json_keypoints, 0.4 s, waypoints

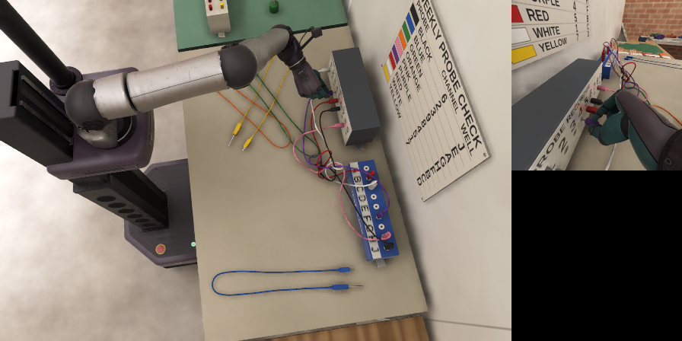R 685 132 58, 58 -5 -81, 1 -100 7, 1, tips 16 36 124, 16 58 125, 7 45 62, -10 43 56, -22 42 51. Base. Camera 422 -490 1168, 0 33 -94, 99 -14 -5
{"arm": {"points": [615.1, 137.9, 155.1, 685.1, 141.9, 57.2, 685.3, 121.4, 58.6], "thumb": [15.8, 36.3, 123.9], "index": [15.7, 58.5, 125.3], "middle": [6.7, 45.2, 62.1], "ring": [-10.5, 42.7, 56.0], "little": [-21.9, 41.7, 51.0]}, "base": [0.0, 0.0, 0.000]}

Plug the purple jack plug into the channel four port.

{"arm": {"points": [625.8, 142.0, 157.8, 693.2, 146.9, 58.1, 693.8, 127.0, 59.6], "thumb": [20.8, 71.3, 105.9], "index": [23.7, 23.5, 105.3], "middle": [6.7, 45.2, 63.1], "ring": [-10.2, 42.6, 56.0], "little": [-21.3, 41.0, 51.2]}, "base": [0.1, 0.1, 0.000]}
